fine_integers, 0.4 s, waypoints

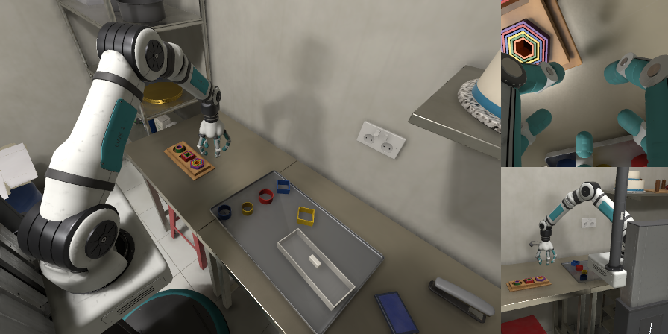R 568 333 923, 0 1 -100, 30 -96 -1, 68, tips 0 -42 146, 39 -13 146, 25 34 146, -25 34 147, -40 -13 146. Base. Camera 140 -377 1595, 49 54 -69, 76 -65 3
56818,33252,92321,-31010,-4700,4,6782,0,-4165,14641,3935,-1276,14627,2476,3384,14609,-2486,3404,14680,-3964,-1307,14646,0,0,0

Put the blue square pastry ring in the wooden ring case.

63861,19529,92336,-30338,-8022,11,6821,0,-4230,14655,3971,-1304,14633,2486,3398,14606,-2471,3399,14686,-3990,-1320,14718,-5,1,0
